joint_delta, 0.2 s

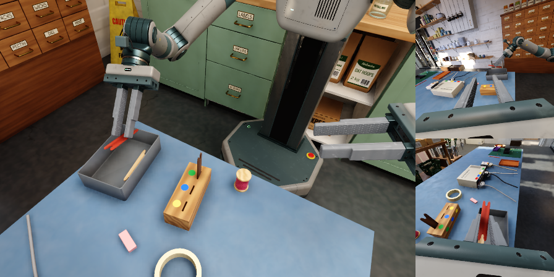R joints 40 27 -23 99 -140 73 14, 790 -210 142, 70 33 -64, 32 -94 -13, 24. L joints 34 45 -18 105 102 -54 139, 673 206 278, 46 -86 -21, -89 -46 -4, 46. Torso joints 655. Camera 1049 198 587, -59 -37 -72, -56 82 5

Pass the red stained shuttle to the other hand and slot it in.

R472505524507602415418476 L563499459495481457540499
